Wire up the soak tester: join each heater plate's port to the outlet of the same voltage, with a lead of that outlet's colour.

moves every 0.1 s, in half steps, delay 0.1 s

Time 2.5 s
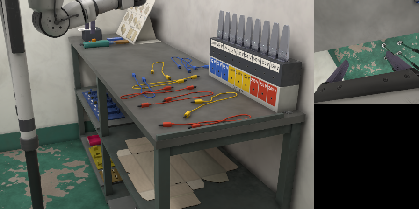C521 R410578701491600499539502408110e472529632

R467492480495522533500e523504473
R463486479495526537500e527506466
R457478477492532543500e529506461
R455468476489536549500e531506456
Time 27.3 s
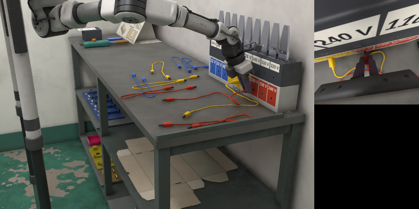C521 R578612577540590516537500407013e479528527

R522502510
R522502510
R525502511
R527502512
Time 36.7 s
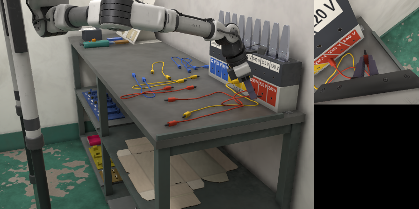C521 R577608548543590502502501400013e470532514

R528520514499446498500
R522518510499464498500
R519512509498482501500
R519504509498494501500
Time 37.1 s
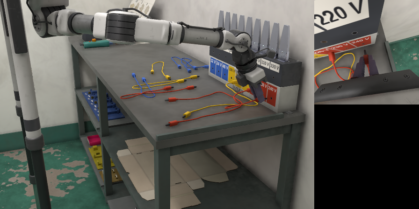C521 R583612551540590516536501407013e473543517

R516500506
R508500503
hold
hold
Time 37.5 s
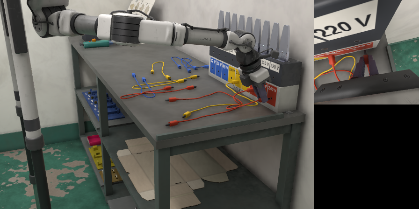C521 R586612552540590516537500407013e476544520

R500500500
hold
R504500500
R507500501502498499500
R511500504
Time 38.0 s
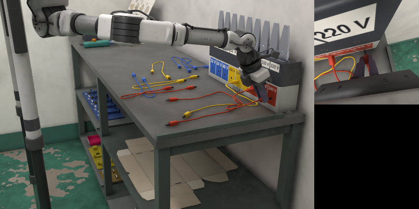C521 R587612552540590516537500407013e476544520

R513500505500500500500
R516500506
R518500507
R522500510
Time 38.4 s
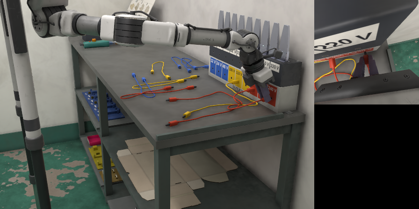C521 R589612553539590517538501407013e478546523

R522500510
R526500510
R529502511
hold
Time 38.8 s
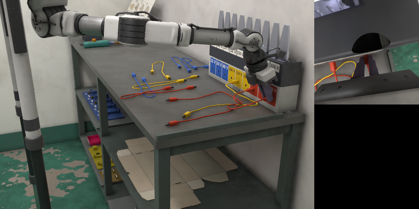C521 R591612554537591516538501407013e481547527

hold
R511502504
R500502500
R497500499e489492481
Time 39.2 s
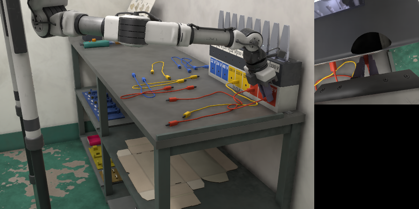C521 R591612554538591516538501407013e481547527

hold
hold
R500500500500500500515
hold
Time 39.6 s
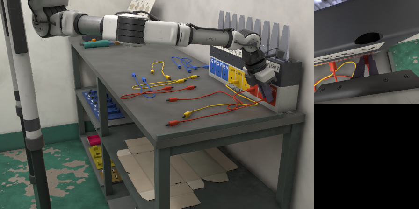C521 R591612554540590517537501407013e480546525

hold
hold
R497496499
R485480496
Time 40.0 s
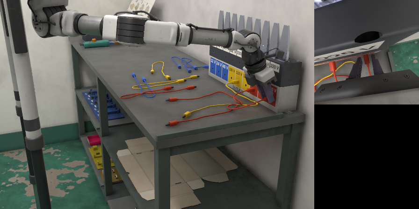C521 R590612554540590517537501407028e479546525

R468462497
R440456518
R417464545500498500500e453446448
R404480566e457448458
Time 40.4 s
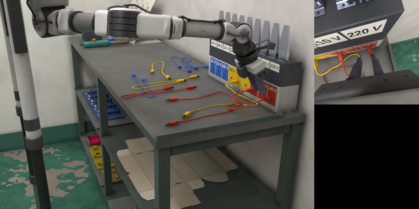C521 R581605556540590517537500407028e474540518

R401494578e466454471
R402500585e472456482
R400502585499498503500e481460491
R400502585e488464499
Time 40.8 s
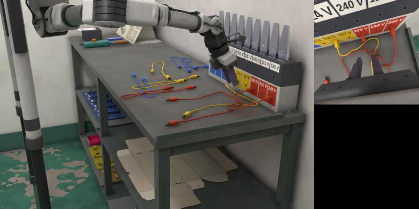C521 R560603573540590517538500408028e466529511

R400502585e493468503
R402500585e497468508
R402500585e504472514
R405502583e513480520
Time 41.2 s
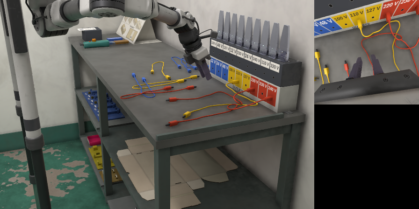C521 R539603591540590516539500408028e464522512

R414504577501498502500e519490524
R437514560e522500525
R464522542
R491520524
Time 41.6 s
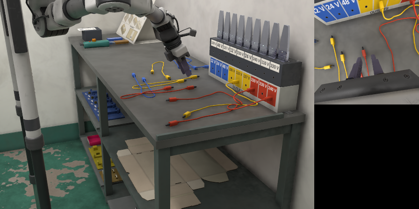C521 R523605606539591517539500408028e468519516

R507514510
R507508501
hold
hold
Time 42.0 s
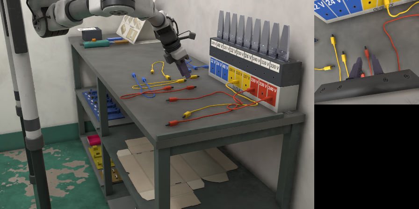C521 R523607608539591517539500408028e470521519

R511526504
R518554507499498503500
R522562510499496503500e524538516
R519550509e519530514
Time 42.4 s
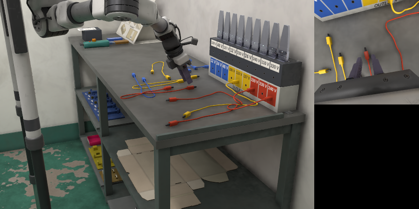C521 R525615609537591517540500408028e473526520

R513532505e512522508
R505518502e505512502
hold
hold
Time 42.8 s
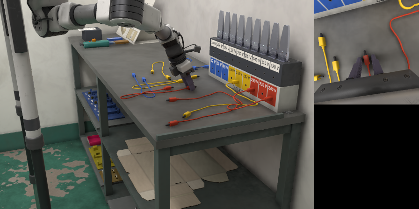C521 R528620610538591517541500409028e476531522

R500504500500500500472
hold
hold
hold
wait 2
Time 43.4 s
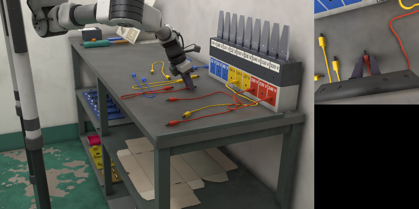C521 R528620610538591517541500409013e476531522

hold
hold
R497482497
R494458492
R500432480e473450483
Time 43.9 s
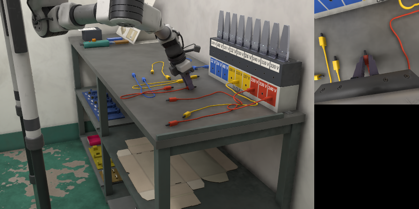C521 R527619610538591517541500409013e475530522

R515422465500502500500e465448476
R543444444502502499500e466470471
R570474426e471494469
R583494416501502497500e480514474
